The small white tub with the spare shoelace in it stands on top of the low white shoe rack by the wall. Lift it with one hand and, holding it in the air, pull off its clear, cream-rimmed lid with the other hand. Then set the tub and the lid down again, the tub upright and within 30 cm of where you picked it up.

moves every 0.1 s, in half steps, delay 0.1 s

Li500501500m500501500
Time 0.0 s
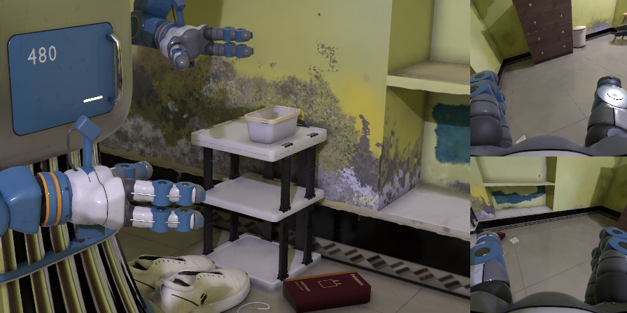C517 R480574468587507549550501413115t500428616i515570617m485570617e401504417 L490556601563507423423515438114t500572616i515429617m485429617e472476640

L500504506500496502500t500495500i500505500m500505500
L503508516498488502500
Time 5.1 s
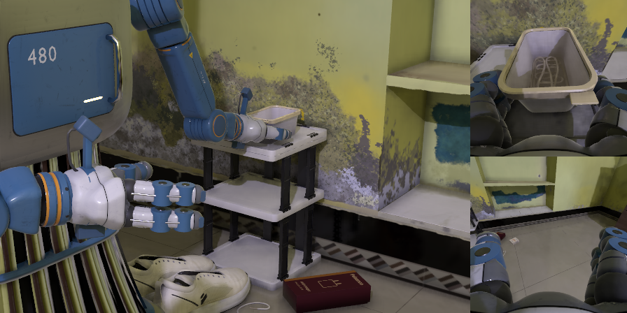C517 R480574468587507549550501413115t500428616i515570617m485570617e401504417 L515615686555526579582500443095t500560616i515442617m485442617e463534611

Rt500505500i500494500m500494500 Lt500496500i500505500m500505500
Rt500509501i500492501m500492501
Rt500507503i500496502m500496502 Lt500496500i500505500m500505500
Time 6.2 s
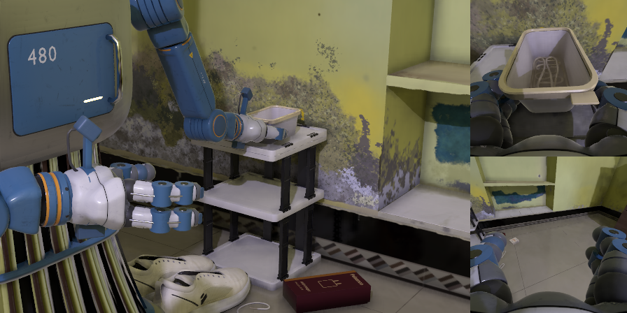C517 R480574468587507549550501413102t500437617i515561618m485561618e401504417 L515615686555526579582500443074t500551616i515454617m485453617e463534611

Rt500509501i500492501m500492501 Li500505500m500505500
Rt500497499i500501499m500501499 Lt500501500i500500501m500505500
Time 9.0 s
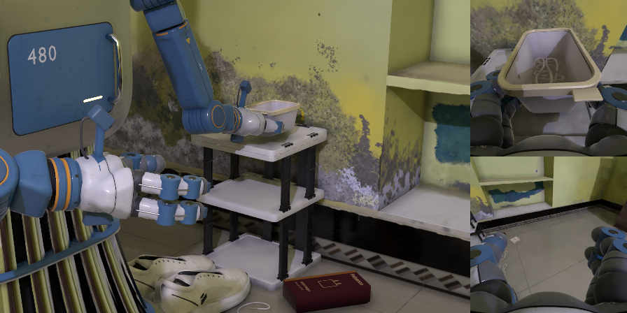C517 R483573473588513546546506411100t500438616i515560617m485560617e366530440 L514609684555526579582500443065t500546616i515457617m485459617e460524623

R529484558504512528500 L495444438506518498500
R531482562504512528500 L499462416508526497500
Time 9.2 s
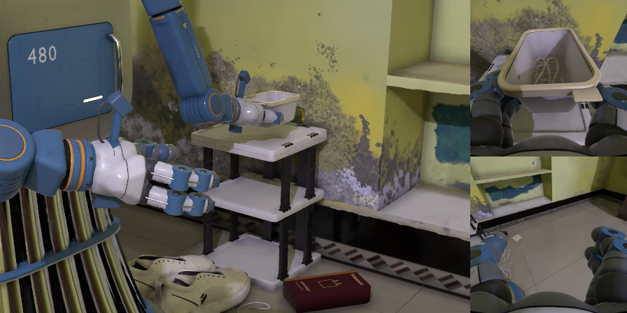C517 R485572477588519544543510410100t500438616i515560617m485560617e369529437 L514605682556526579581500442065t500546616i515457617m485459617e457517630

R531484562504512530500 L504478403512532497500
R531484562506512530500 L508486397512534497500
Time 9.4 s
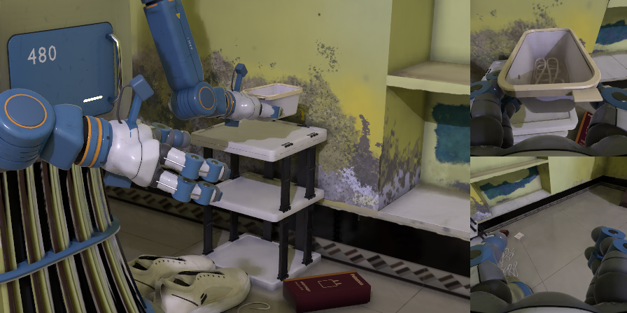C517 R489569485587529540536517408100t500438616i515560617m485560617e375527434 L513598672564523573575501434065t500546616i515457617m485459617e455512633

R533482560506512530500e593488481 L508488395512534495500
R533482560504512530500e603486488 L506488393512534495500
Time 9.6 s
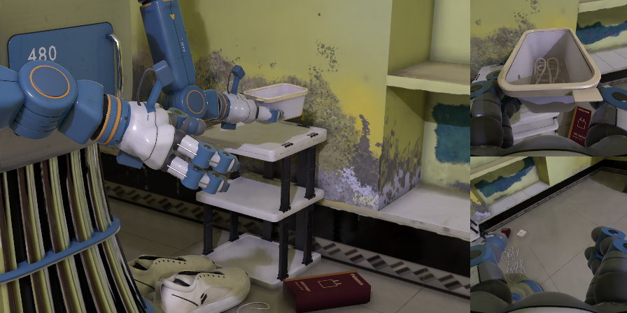C517 R492568492585538537530523407100t500438616i515560617m485560617e384526431 L514597661573520565566504425065t500546616i515457617m485459617e455512633

R531484560504512530500e606488500 L506488393512534495500
R531484562504512530500 L508488395512534495500
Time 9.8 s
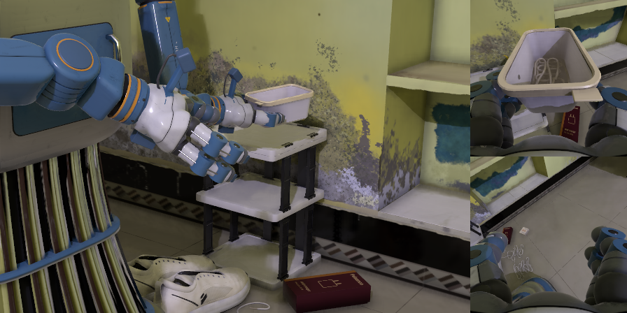C517 R496566499582547534522528407100t500438616i515560617m485560617e395525430 L514596649581516556556506418065t500546616i515457617m485459617e456512633

R531484562504512528500 L508488395512536497500
R531484562504512530500e609482527 L506488395512536497500
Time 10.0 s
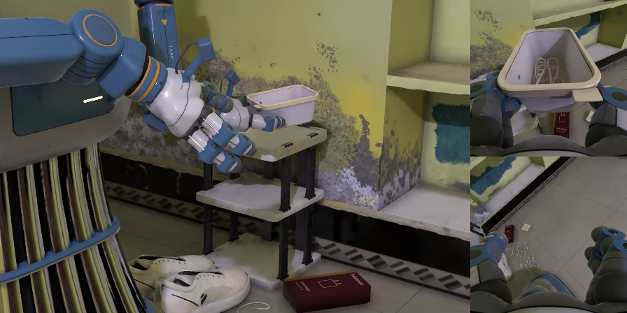C517 R499564505577555531515532407100t500438616i515560617m485560617e407524431 L515594638588512546546509411065t500546616i515457617m485459617e457513632

R533484560504512530500e620460526 L506488397512534495500
R533482560504512528500e621448530 L508488397512534495500
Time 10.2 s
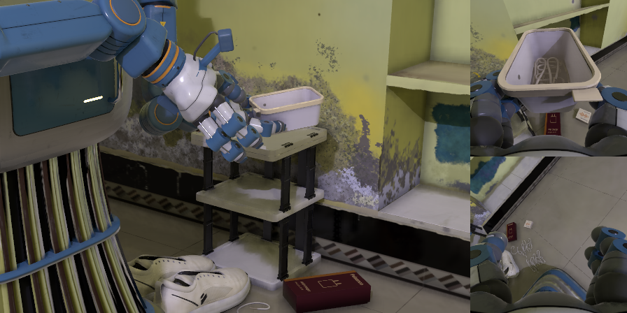C517 R503562512572563529507535407100t500438616i515560617m485560617e418523434 L516593626593510535533513407065t500546616i515457617m485459617e460514631

R531482560506512528500e615442539 L506488395510534497500
R531482562506512530500e610434545 L506488395510534497500
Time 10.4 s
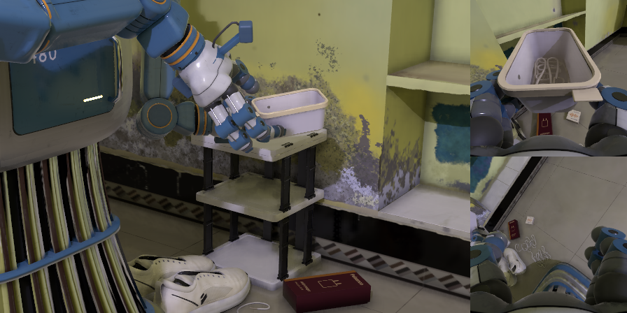C517 R507561519566570527499537407100t500438616i515560617m485560617e431517438 L516592615597507523522517404065t500546616i515457617m485459617e463515629

R533484562504512530500e603430554 L506486397512534497500
R533484562504512530500e591428559 L506486397512534497500
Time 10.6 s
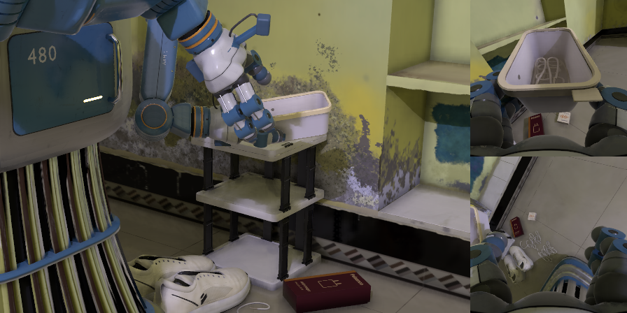C517 R510559526559576526490539408100t500438616i515560617m485560617e443510443 L517590603599506511509520403065t500546616i515457617m485459617e467516627

R533484560506512530500e579426564 L506486397510534495500
R533486560506510528500e570428571 L506488397510534495500
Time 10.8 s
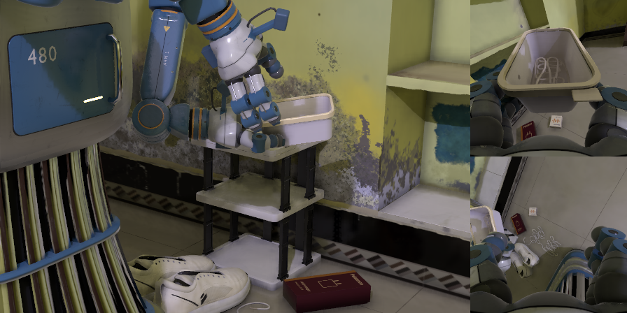C517 R514557532552582524481539410100t500438616i515560617m485560617e454502449 L518589592600504498497525403065t500546616i515457617m485459617e471516625

R533494560504510526500e560436577 L506488401512532497500
R532512552504508522500e544452571 L505488409510530497500
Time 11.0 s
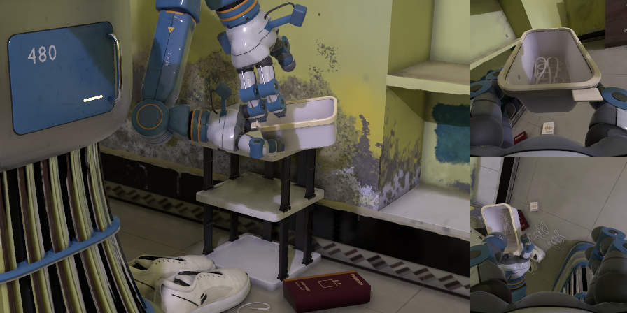C517 R517556539544587524473538412100t500438616i515560617m485560617e461494457 L518587581599503486485528405065t500546616i515457617m485459617e475517622

R529528540503506514500e531466564 L506490419508526497500
R522536524e520478549 L505492435506520498500
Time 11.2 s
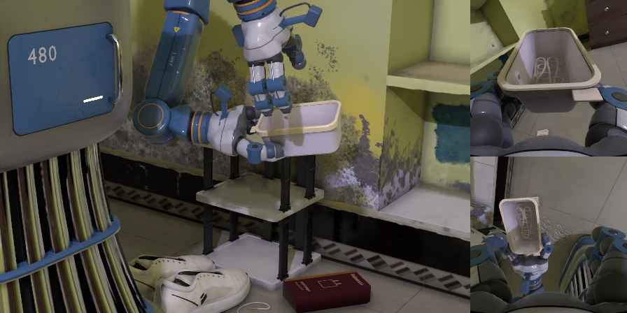C517 R521557545537590524467537413100t500438616i515560617m485560617e467489465 L519586571597503475475532409065t500546616i515457617m485459617e480517619

R515534513e511486531 L504492452506516498500
R508520503 L502496474504510500500
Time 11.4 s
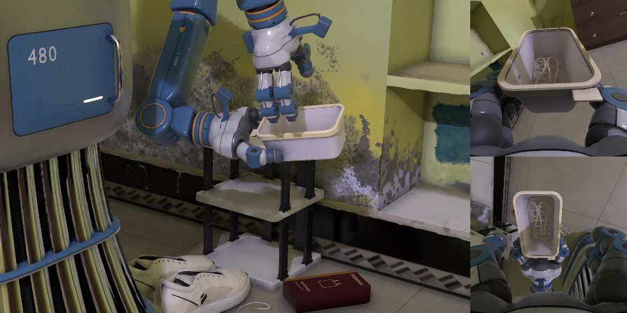C517 R524561548535591524465536414100t500438616i515560617m485560617e469486471 L519585563594503467468535412065t500546616i515457617m485459617e483517616

L499498492
R498500500
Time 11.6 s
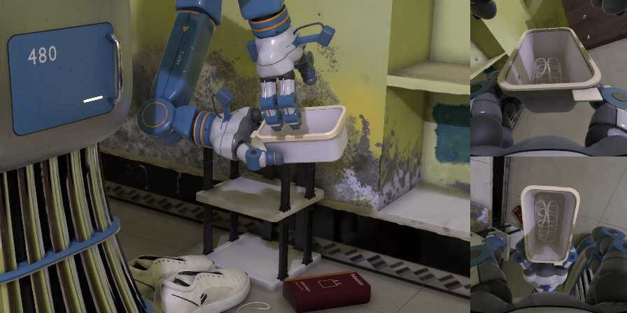C517 R525563549535591524465536414100t500438616i515560617m485560617e470486473 L520585560593503463465537414065t500546616i515457617m485459617e485516615

hold
hold
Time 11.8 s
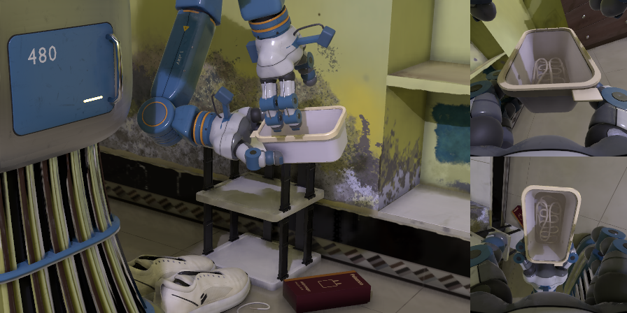C517 R525564549535591524465536414100t500438616i515560617m485560617e470486473 L519585560593503463465537414065t500546616i515457617m485459617e485516615

L500500500
hold
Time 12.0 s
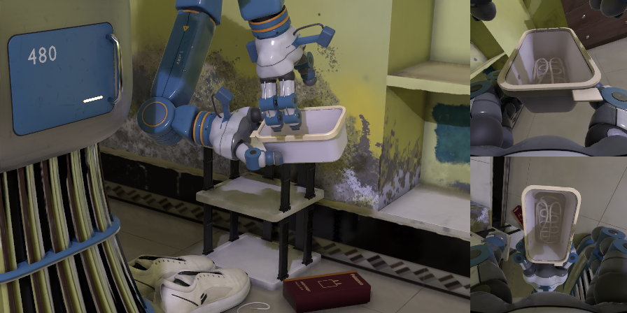C517 R525564549535591524465536414100t500438616i515560617m485560617e470486473 L520585560593503463465536414065t500546616i515457617m485459617e485516615

hold
hold
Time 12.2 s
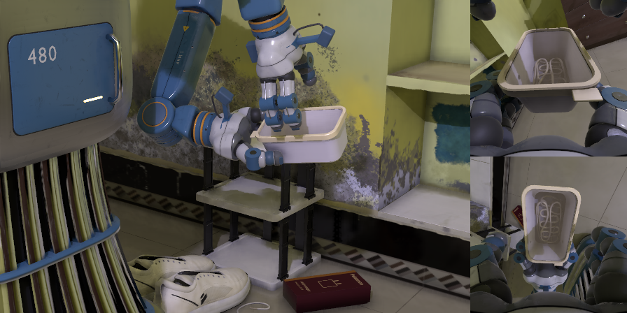C517 R525564549535591524465536414100t500438616i515560617m485560617e470486473 L520585560593503463465536414065t500546616i515457617m485459617e485516615

hold
hold
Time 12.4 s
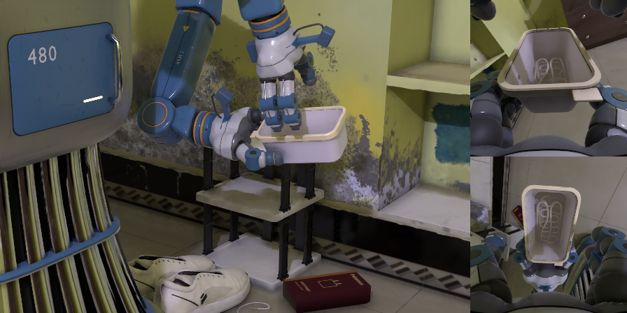C517 R525564549535591524465536414100t500438616i515560617m485560617e470486473 L520585560593503463465536414065t500546616i515457617m485459617e485516615

hold
hold
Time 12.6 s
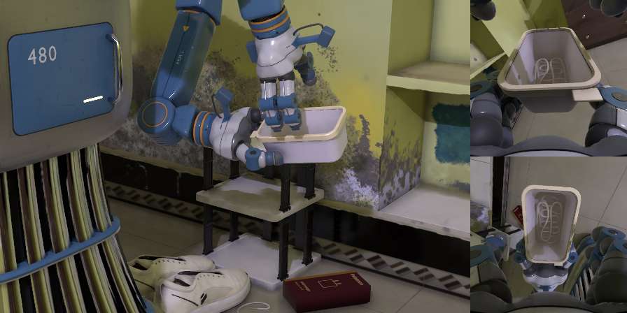C517 R525564549535591524465536414100t500438616i515560617m485560617e470486473 L520585560593503463465536414065t500546616i515457617m485459617e485516615

R506518504500500502500t500503500i500497500m500497500
R513536507502500504500t500502500i500498500m500498500e504512528
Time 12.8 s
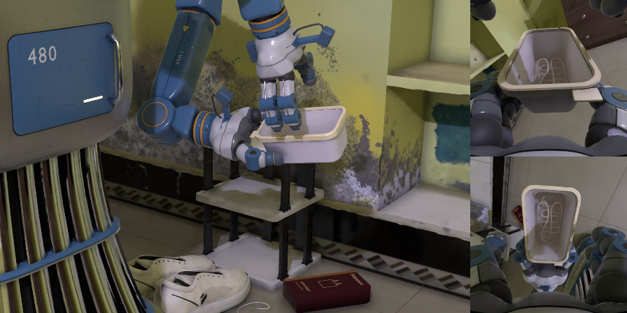C517 R525564549535591524465536414100t500438616i515560617m485560617e470486473 L520585560593503463465536414065t500546616i515457617m485459617e485516615

R513538509502500504500t500509501i500493501m500493501e504504530
R513530507t500503500i500498500m500498500e504506528
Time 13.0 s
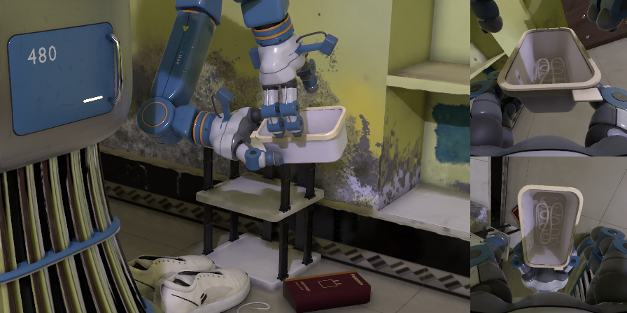C517 R526568549533591525464536414097t500439616i515559617m485559617e470487476 L520585560593503463465536414065t500546616i515457617m485459617e485516615

R508524505500500502500t500506501i500495501m500495501e502508522
R506518504t500499499i500500499m500500499e501504518
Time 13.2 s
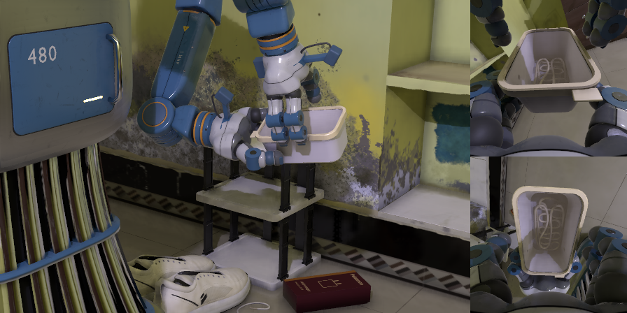C517 R527571550533591525464536414091t500443617i515556618m485556618e470488479 L520585560593503463465536414065t500546616i515457617m485459617e485516615

R504510502500498502500e501500510
hold
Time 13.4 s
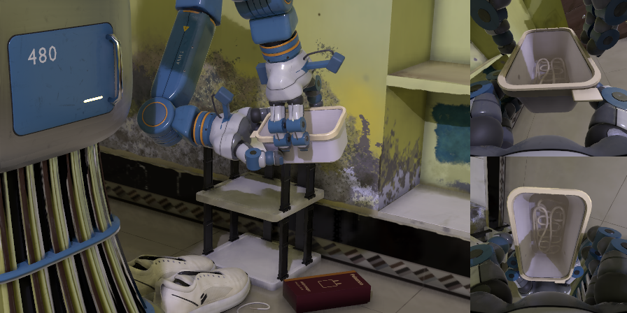C517 R528573551532591525464536414089t500444617i515555618m485555618e471488481 L520585560593503463465536414065t500546616i515457617m485459617e485516615

Ri500501500m500501500
hold
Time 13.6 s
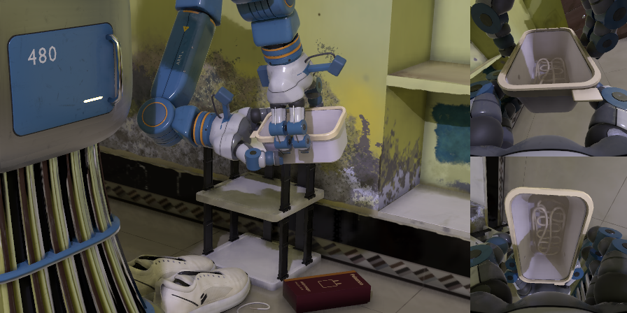C517 R528574551531592525464536414091t500443616i515556617m485556617e471489482 L520585560593503463465536414065t500546616i515457617m485459617e485516615

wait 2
Rt500505500i500495500m500495500
hold
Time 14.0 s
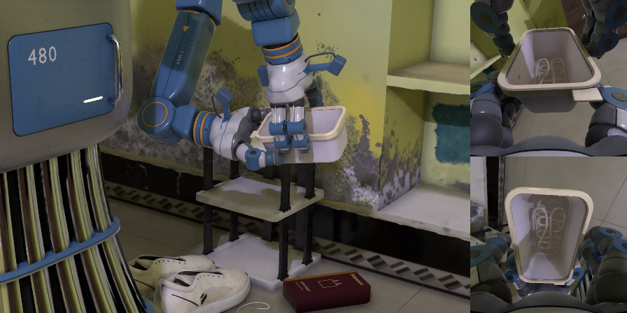C517 R528574551531592525464536414092t500442616i515556617m485556617e471488482 L520585560593503463465536414065t500546616i515457617m485459617e485516615

Rt500505500
Rt500505500i500495500m500495500
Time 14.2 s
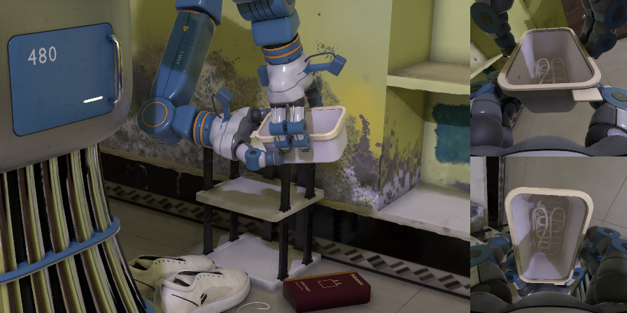C517 R528574551531592525464536414085t500446616i515553617m485553617e471488482 L520585560593503463465536414065t500546616i515457617m485459617e485516615

Rt500501500i500495500m500495500
Ri500495500m500495500
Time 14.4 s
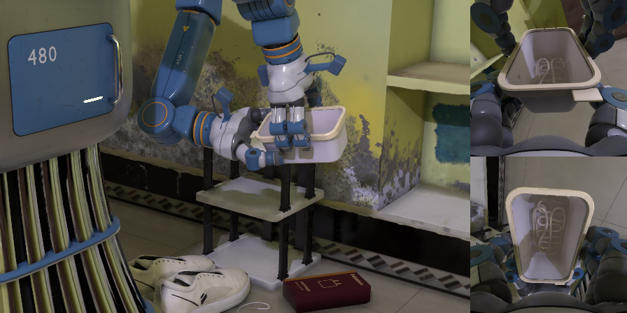C517 R528574551531592525464536414082t500447616i515551617m485551617e471488482 L519585560593503463465536414065t500546616i515457617m485459617e485516615

Rt500501500i500499500m500499500
Rt500510500i500495500m500495500
Rt500518499i500489500m500489500
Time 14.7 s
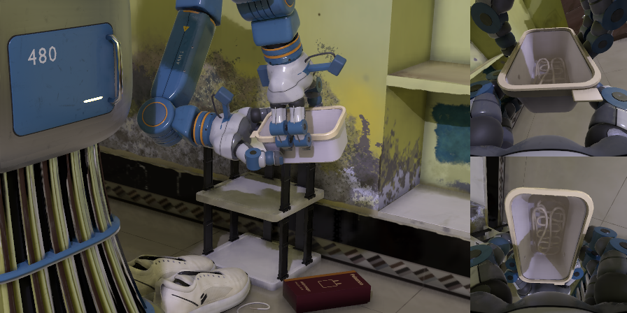C517 R528574551531592525464536414081t500446616i515550617m485550617e471488482 L520585560593503463465536414065t500546616i515457617m485459617e485516615

Rt500524497i500483498m500483498
R500496500t500522497
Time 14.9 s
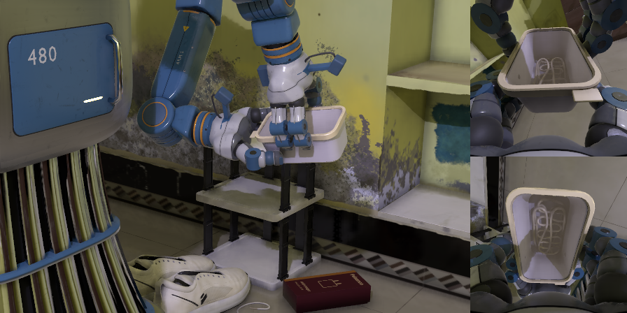C517 R528574551531592526464536414078t500449616i515549617m485549617e471488482 L519585560593503463464536414065t500546616i515457617m485459617e485516615

R498492498t500522497i500482498m500482498
R496486496
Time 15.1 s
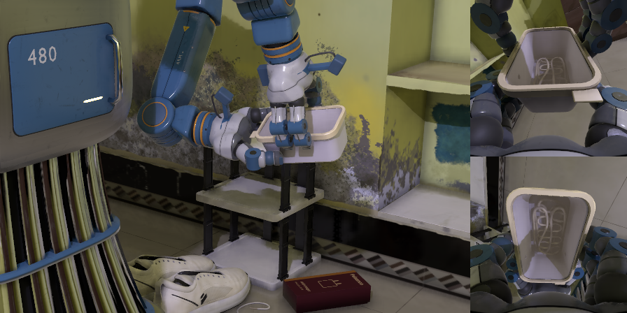C517 R528574551531592525464536414077t500450616i515549617m485549617e471488482 L519585560593503463464537414065t500546616i515457617m485459617e485516615

R494482494
R493474491
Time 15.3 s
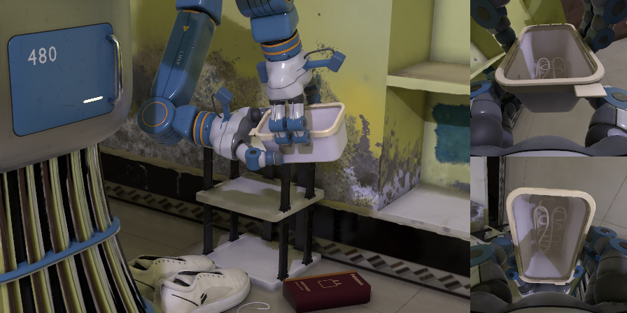C517 R528572550531592525464536414077t500450616i515549617m485549617e471487481 L520585560593503463465536414065t500546616i516457617m485459617e485516615

R495466486
R497462486
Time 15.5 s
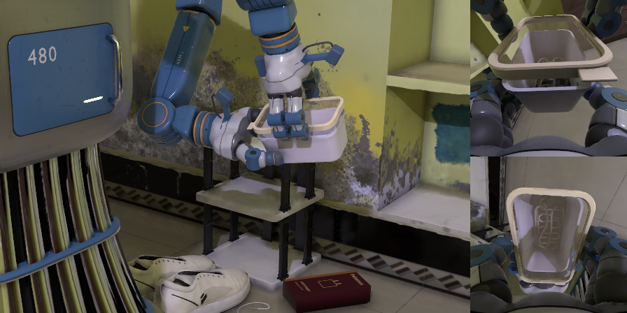C517 R527569549531592525464536414077t500450616i515549617m485549617e471485479 L520585560593503463465536414065t500546616i515457617m485459617e485516615

R501464486
R503474490
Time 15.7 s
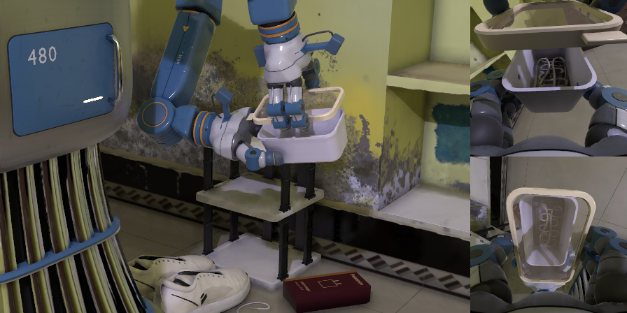C517 R527566548531592525464536414077t500450616i515549617m485549617e471482476 L520585560593503463465536414065t500546616i515457617m485459617e485516615

R502488494
hold
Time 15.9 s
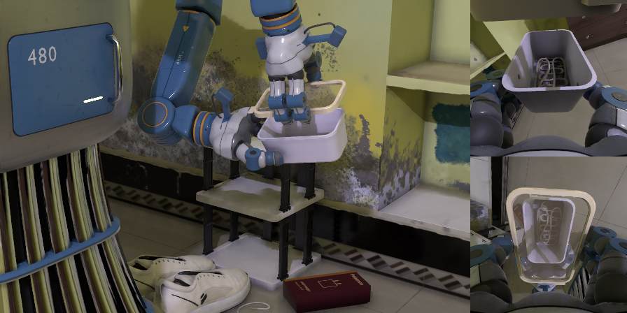C517 R527562546531592525464536414077t500450616i515549617m485549617e471480475 L520585560593503463465536414065t500546616i515457617m485459617e485516615

hold
hold
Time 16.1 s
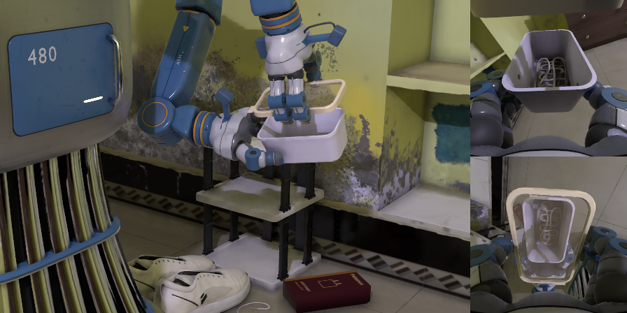C517 R527562546531592525464536414077t500450616i515549617m485549617e471480474 L520585560593503463465536414065t500546616i515457617m485459617e485516615

L485510515498498500500
L471520536498496500500
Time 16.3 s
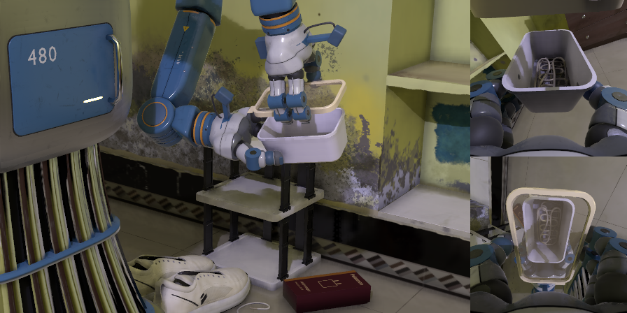C517 R527562546531592525464536414077t500450616i515549617m485549617e471480474 L519585560593503463465536414065t500546616i515457617m485459617e485516615

L471522563496486500500
L480518582492476501500
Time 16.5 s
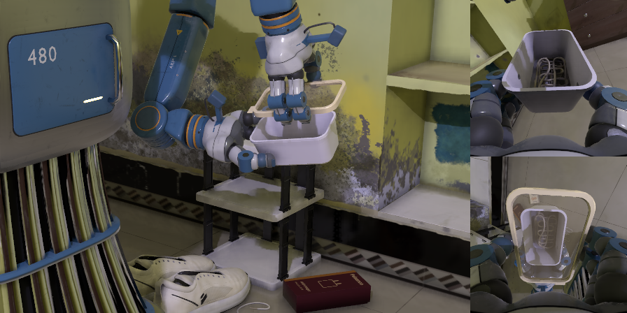C517 R527562546531592525464536414077t500450616i515549617m485549617e471480474 L516588565594503466467535412065t500546616i515457617m485459617e482518616

L492514595490470503500
L498510602490468503500
